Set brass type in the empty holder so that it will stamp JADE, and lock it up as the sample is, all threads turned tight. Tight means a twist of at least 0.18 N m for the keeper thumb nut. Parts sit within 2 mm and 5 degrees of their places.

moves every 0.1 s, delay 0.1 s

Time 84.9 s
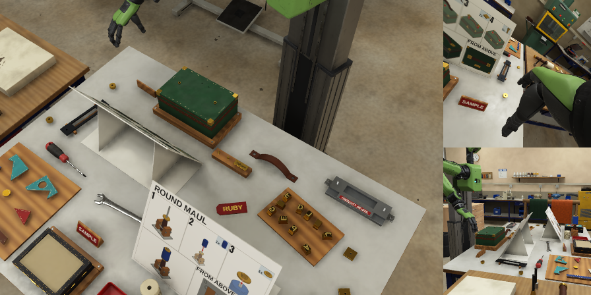C555 R412781576500600500421500438096t515488623i521606624m504606625r487607622e456674627

hold
Rm500498500
Ri498500500m500481499r500489501
Ri496500500m500456485r500458494
Ri495500500m502444462r502436467
Rm502458456r503448447
Ri498500500m502481468r502477457
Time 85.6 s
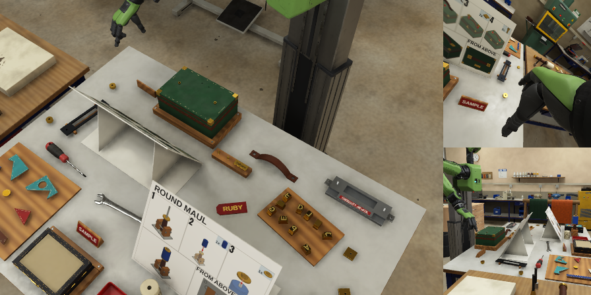C555 R412781576500600500421500438076t515488623i517605624m505553600r488551604e456674627

Rr501496478
Rm500499494r500499493
Rm500500495r500500495
Rr500501496 B498500503
B492500511
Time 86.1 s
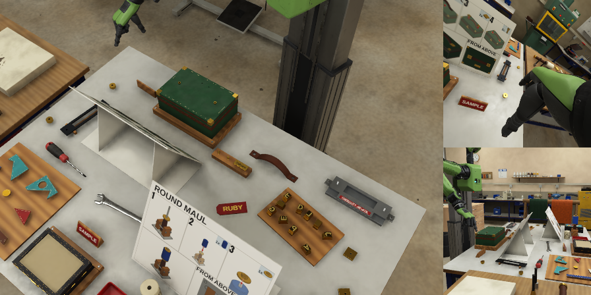C555 R412781576500600500421500438072t515488623i516605624m506543575r490540567e456674627

B483500523
R502499500 B474499535
R503498500 B467499546
B460498555
B454497563
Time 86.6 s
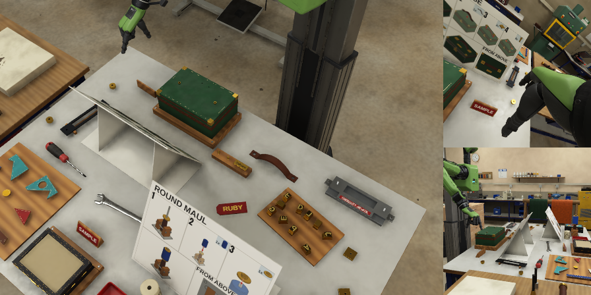C555 R420781566500600500429500430072t515488623i516605624m506543574r490540566e457674623

R500499500 B449497570
B446496574
R501499500 B443496578
B442496579
B442496578
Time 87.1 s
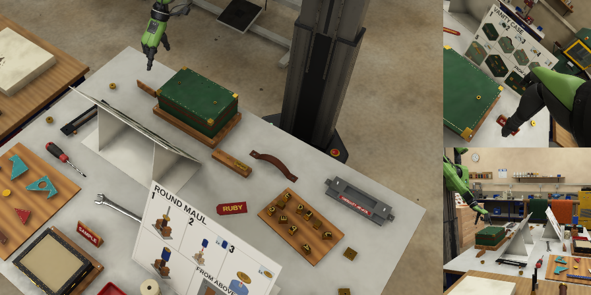C555 R443781546500600500451500413072t515488623i516605624m506543574r490540566e463674611

B443496577
B446496574
B450496569
B454497561
R499501500 B460498551
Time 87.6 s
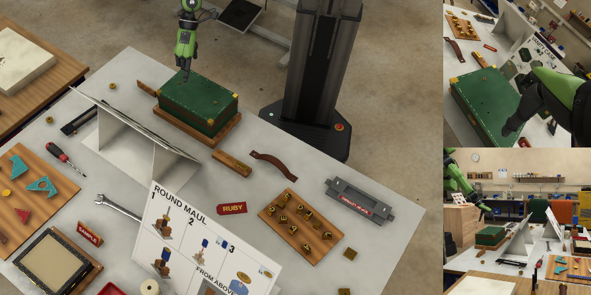C555 R472781534500600500477500403072t515488623i516605624m506543574r490540566e473674601

B468498543
B476499534
R499501498 B483499522
B492499510
R499501499 B501499507
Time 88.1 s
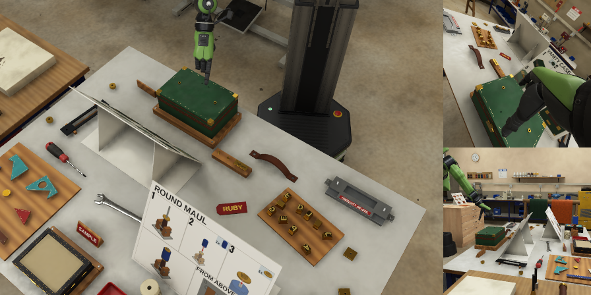C555 R486781532500600500489500401072t515488623i516605624m506543574r490540566e479674599

B511499513
B522500527
R501501496 B532500541
B540501552
B548502561
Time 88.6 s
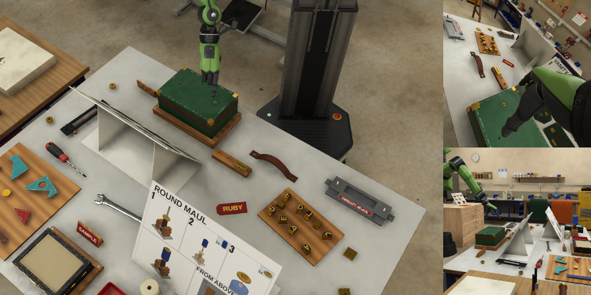C555 R492781513500600500497500400072t515488623i516605624m506543574r490540566e481674583

R502500498 B555503569
B561504575
B565505580
R502500498 B567506582
B568506582
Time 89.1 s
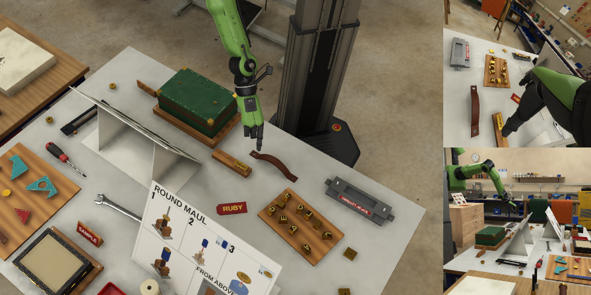C555 R526781456500600500523500403072t515488623i516605624m506543574r490540566e496674524

B568506580
B566505576
B562505571
B556505565
B549504557
